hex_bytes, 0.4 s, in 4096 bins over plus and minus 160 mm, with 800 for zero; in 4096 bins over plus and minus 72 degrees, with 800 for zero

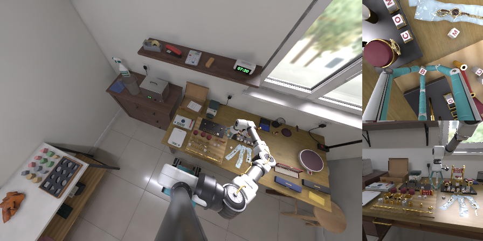R 496 1229 405, 0 100 0, -97 0 -23, 21, tips 0 -17 199, 15 9 199, -14 8 200. Base. Camera 1256, 0 91 42, 100 1 0

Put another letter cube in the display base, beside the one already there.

800800800800800800FA680080E8017E67EC7F48277EB7F4800800800
